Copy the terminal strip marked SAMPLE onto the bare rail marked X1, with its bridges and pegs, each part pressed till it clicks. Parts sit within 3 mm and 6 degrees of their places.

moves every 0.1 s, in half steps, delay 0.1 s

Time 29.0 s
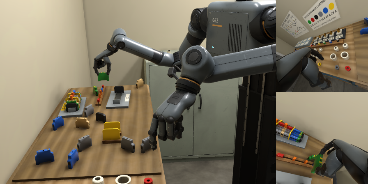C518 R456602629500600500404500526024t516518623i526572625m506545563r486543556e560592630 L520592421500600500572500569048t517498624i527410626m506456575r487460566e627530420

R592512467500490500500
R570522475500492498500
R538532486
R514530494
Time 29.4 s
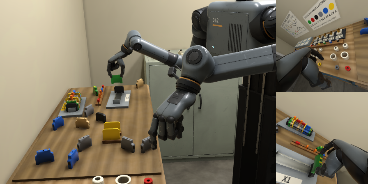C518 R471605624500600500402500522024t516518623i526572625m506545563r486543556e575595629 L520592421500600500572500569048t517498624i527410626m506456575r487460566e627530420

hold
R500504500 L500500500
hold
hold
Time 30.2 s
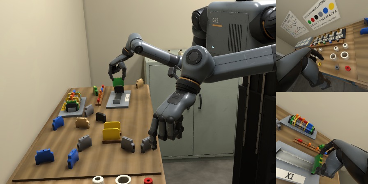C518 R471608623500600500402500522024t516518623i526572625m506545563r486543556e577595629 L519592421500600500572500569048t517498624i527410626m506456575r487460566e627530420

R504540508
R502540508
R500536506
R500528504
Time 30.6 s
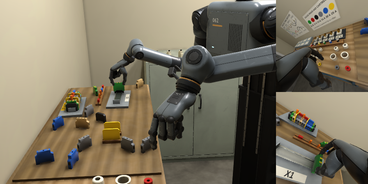C518 R472617625499600500402499522024t516518623i526572625m506545563r486543556e581596627 L520592421500600500572500569048t517498624i527410626m506456575r487460566e627530420

R502524502
R502524500
R504528502500500500500
R504538502
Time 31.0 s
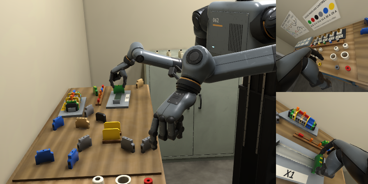C518 R472619625497600500402497521024t516518623i526572625m506545563r486543556e582596626 L520592420500600500572500569048t517498624i527410626m506456575r487460566e627530420

R504542504
R502542504
R500532502
R500516502
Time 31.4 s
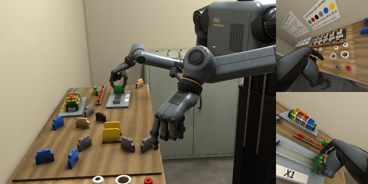C518 R472619625495600501402495522024t516519623i526573625m506545563r486543556e583597626 L520592420500600500572500569048t517498624i527410626m506456575r487460566e627531420

R498508502
hold
hold
Rt502520496
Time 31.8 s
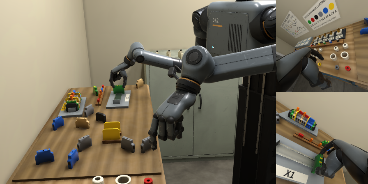C518 R472619625497600500402497522024t516518623i526572625m506545563r486543556e582597626 L520592421500600500572500569048t517498624i527410626m506456575r487460566e627531420

hold
R500506500t501510499i499490498
R500504500t501500500i500501500
R502488502500498498500t500499500
R502462504t500499500i500502500
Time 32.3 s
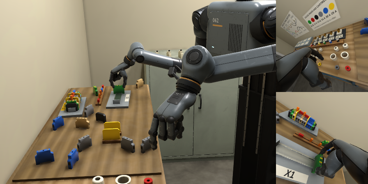C518 R472619625498600500402498522026t515517623i526573625m506545563r486543556e582596627 L520592421500600500572500569048t517498624i527410626m506456575r487460566e627531420

R510450514500490500500t500498500i500501500
R524462528500476498500t500496500i500504500m500500502r500499502
R534480540500466498500t501491500i501510500m500499505r500499505
R536490544500464498500t501486500i501514500m500500506r500497506
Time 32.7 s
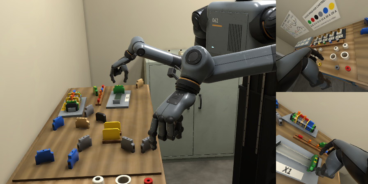C518 R475611629499600500400499510030t515514623i526576625m506545564r487542557e584593633 L520592421500600500572500569048t517498624i527410626m506456575r487460566e627530420

R535494546500464498500t501489500i501512500m500500506r500498506
R536496544500464500500m500500506r500499505
R536498542500464500500m500499505r500500504
R536500544500466498500
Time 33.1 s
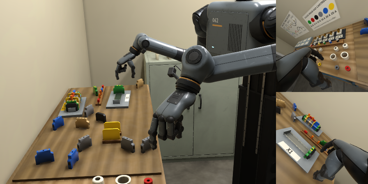C518 R483610639499600500401499483048t516502623i527590625m506544572r487540565e592587640 L519592421500600500572500569048t517498624i527410626m506456575r487460566e627530420

R534500544500464498500 L502500500
R534502544500464498500m500500501
R534504544500464500500
R536506544500466500500 L498500500
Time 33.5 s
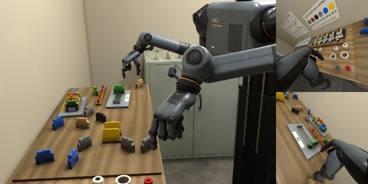C518 R490610648499600500409500457048t516502623i527590625m506544575r487540566e596581645 L520592421500600500572500569048t517498624i527410626m506456575r487460566e627530420

R536508544500466498500
R534510542500466498500
R530516536500470500500
R522518528500478500500
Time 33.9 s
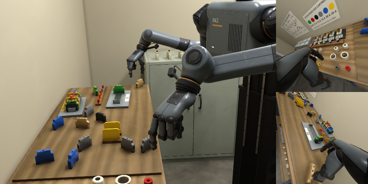C518 R498612657500600500423500436048t516502623i527590625m506544575r487540566e597577649 L520592421500600500572500569048t517498624i527410626m506456575r487460566e627531420

R512516516500488498500
R504508506
R502502500500498500500
hold
